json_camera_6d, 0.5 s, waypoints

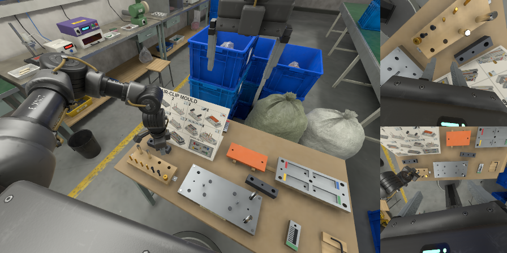R 105 -129 333, 0 66 75, 96 22 -19, 110. L -130 105 715, 0 66 75, -27 -73 63, 36. Base. Camera 755, 0 -65 -76
{"right": {"position": [0.105, -0.129, 0.333], "rotation": [0.288, -0.723, 0.628, 0.958, 0.217, -0.189], "gripper": 0.110}, "left": {"position": [-0.130, 0.105, 0.715], "rotation": [-0.963, 0.204, -0.177, -0.270, -0.726, 0.632], "gripper": 0.036}, "base": [0.000, 0.000, 0.000]}

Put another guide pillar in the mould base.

{"right": {"position": [0.106, -0.127, 0.331], "rotation": [0.288, -0.724, 0.627, 0.958, 0.218, -0.188], "gripper": 0.110}, "left": {"position": [-0.208, 0.092, 0.726], "rotation": [-0.963, 0.204, -0.177, -0.270, -0.727, 0.631], "gripper": 0.036}, "base": [0.000, 0.000, 0.000]}
